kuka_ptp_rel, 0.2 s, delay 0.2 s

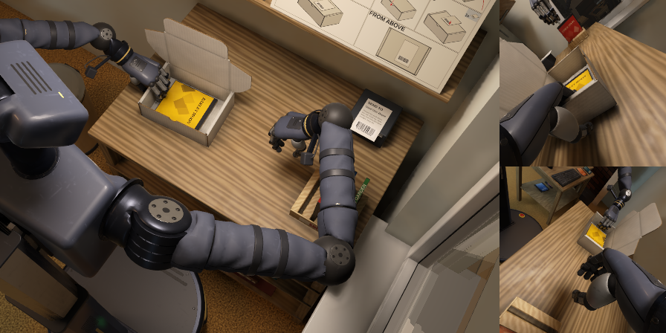R joints 54 61 -59 96 103 -77 -67, 474 -286 961, 0 -9 -100, -6 99 -9, 28, tips 15 25 124, 21 68 126, 4 69 125, -12 69 122, -27 71 109. L joints 53 46 -86 78 126 -42 -86, 493 157 801, 2 -21 -98, -9 97 -21, 24, tips 15 -28 124, 20 -66 125, 4 -66 126, -12 -66 121, -28 -69 109. Torso joints 761. Base. Camera -125 -498 2228, 37 19 -91, 52 -85 3

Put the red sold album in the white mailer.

R: PTP_REL {A1 -0.83, A2 2.50, A3 1.37, A4 -4.98, A5 1.99, A6 -2.84, A7 -6.80}
L: PTP_REL {A1 0.00, A2 -0.09, A3 0.02, A4 -0.16, A5 0.05, A6 -0.08, A7 -0.05}
L: GRIP(23.9)
